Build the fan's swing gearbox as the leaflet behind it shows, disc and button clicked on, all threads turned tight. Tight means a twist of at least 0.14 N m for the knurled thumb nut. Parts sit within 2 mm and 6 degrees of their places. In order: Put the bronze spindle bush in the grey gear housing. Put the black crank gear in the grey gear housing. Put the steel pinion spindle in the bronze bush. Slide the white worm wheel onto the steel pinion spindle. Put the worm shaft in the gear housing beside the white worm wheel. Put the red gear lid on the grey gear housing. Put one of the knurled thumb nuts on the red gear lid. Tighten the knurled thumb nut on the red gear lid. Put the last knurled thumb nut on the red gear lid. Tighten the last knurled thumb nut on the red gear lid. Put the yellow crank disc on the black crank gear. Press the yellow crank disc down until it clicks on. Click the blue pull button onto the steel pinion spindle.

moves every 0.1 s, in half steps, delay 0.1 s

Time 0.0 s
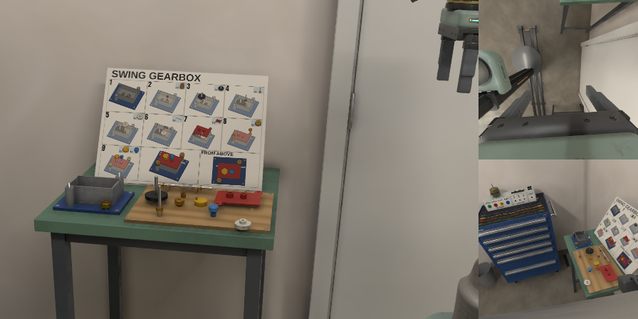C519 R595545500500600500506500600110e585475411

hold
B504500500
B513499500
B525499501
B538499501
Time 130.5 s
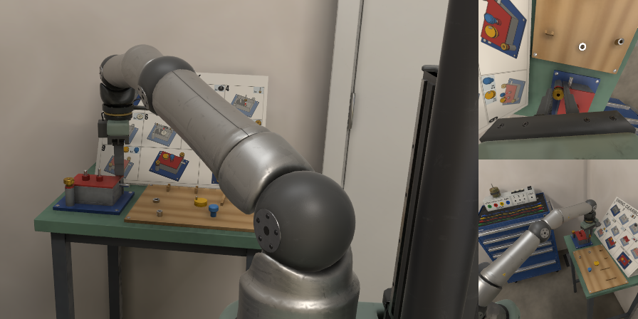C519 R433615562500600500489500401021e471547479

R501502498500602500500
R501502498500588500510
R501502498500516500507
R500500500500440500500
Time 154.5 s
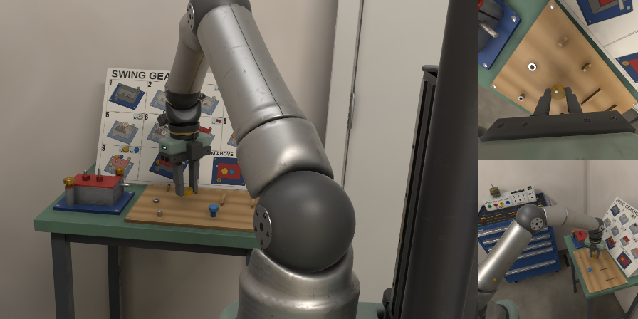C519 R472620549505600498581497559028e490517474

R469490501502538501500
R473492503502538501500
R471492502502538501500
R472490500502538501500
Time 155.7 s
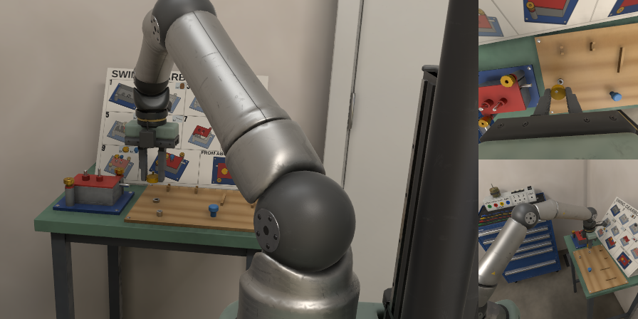C519 R452614550500600499597499476028e477521470

R471490502500538500500
R471490502501538503500
R471490502501538503500
R469492501501538503500
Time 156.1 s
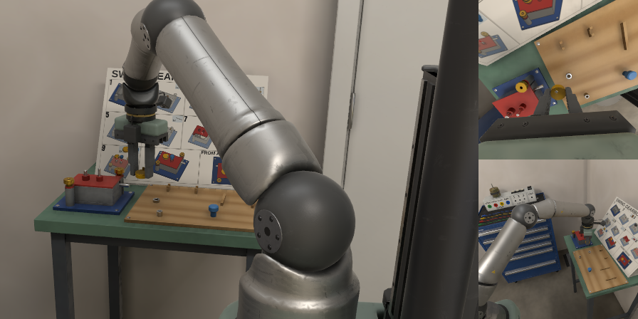C519 R446611550499600499586500449028e473523470

R471490502502536501500
R472490500499536502500
R471490502499538502500
R471492502501538503500
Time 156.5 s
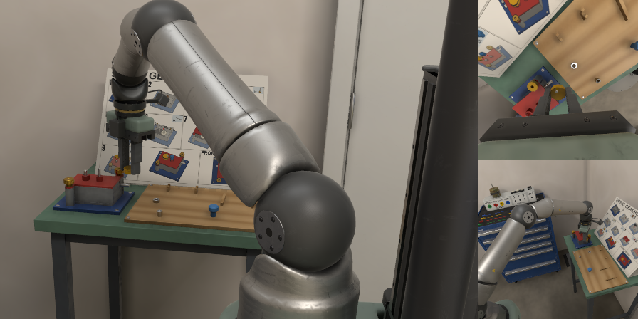C519 R440609551498600500567501426028e470525469

R471490502501538503500
R471488502499538502500
R471490502499538502500
R471492502499538502500
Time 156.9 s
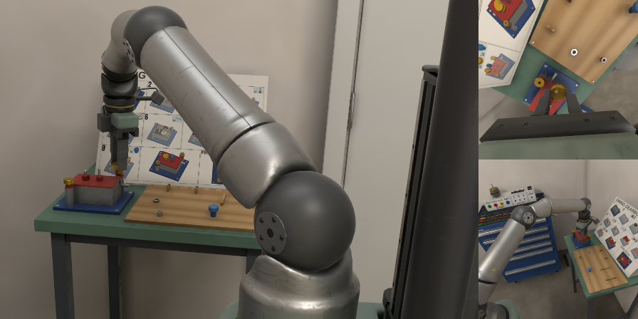C519 R433607551497600500543502410028e467528468

R469490501499536502500
R471492502499536502500
R471494502501538503500
R471494502501538503500
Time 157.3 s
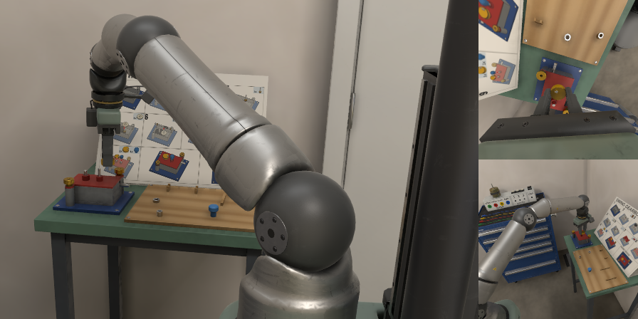C519 R427605551495600501520502402028e464532468

R472496500499538502500
R472500500498538503500
R471502502498538503500
R471506502499536502500
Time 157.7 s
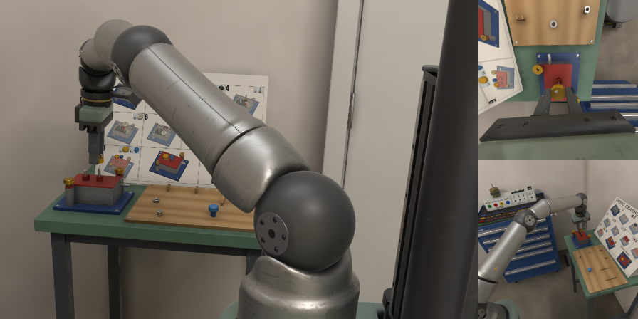C519 R420605551494600501487501401028e462536469

R476512502499530502500
R483518502499522502500
R490522501499514502500
R496516500
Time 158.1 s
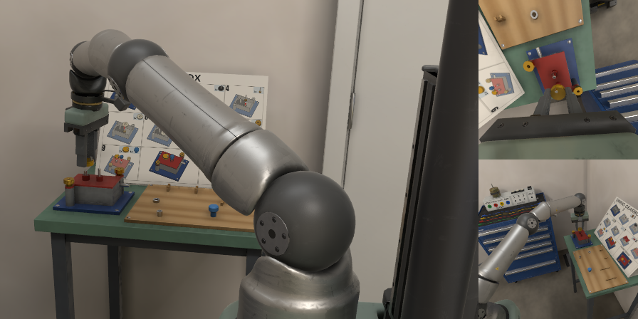C519 R416608552493600502470500405028e461541470

R500506500500502500500
hold
hold
hold
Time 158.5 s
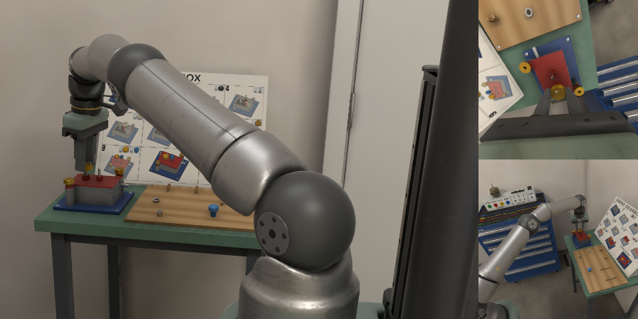C519 R416609552493600502468500405028e461541470

R500502500
hold
R500506500
R500508500
R500512500
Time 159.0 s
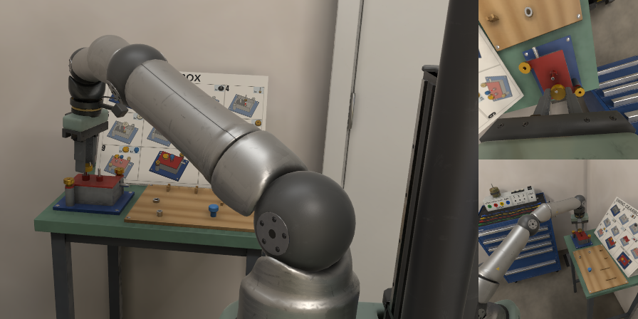C519 R416610552493600502468500405028e461542470

R500514500
hold
hold
R500504500
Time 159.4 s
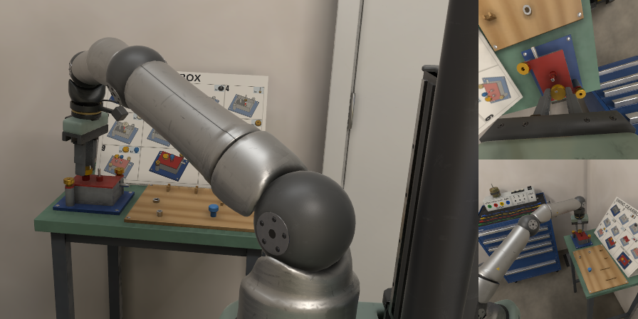C519 R416612552493600502468500405028e461542470

hold
hold
R500512500
R500520500
R500526500
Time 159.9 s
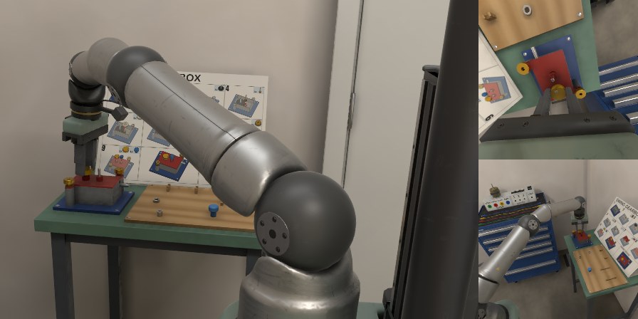C519 R416612552493600503468500405028e461542470

R500532500
R500536500
R500540500
hold
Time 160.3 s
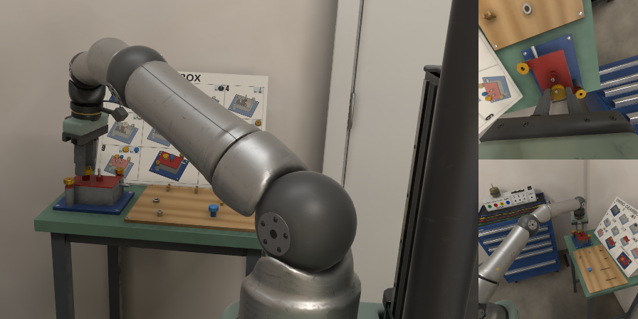C519 R416612552492600503469500405029e460542470

hold
hold
R500518500498500499500
R500504500500500500500
R500502500
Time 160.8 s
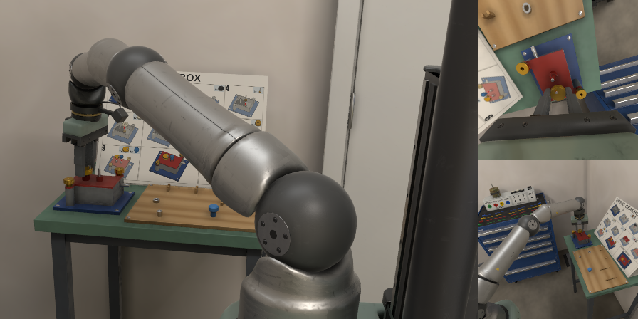C519 R416612552492600503469500405028e460542470

R500502500500500500510
hold
hold
hold
